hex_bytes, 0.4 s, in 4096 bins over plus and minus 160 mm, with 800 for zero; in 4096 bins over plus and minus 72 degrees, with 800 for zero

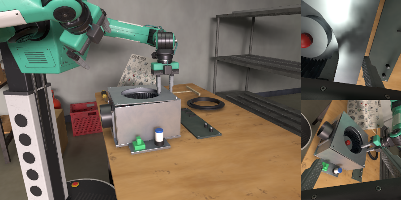R -150 51 652, 8 52 85, 48 -77 43, 110. L 55 270 978, -1 100 -1, 96 1 27, 43. Base. Camera 439, -1 30 95, 100 3 0

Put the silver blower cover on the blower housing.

8008008008008008000008008027997DA7EF808B41800800800
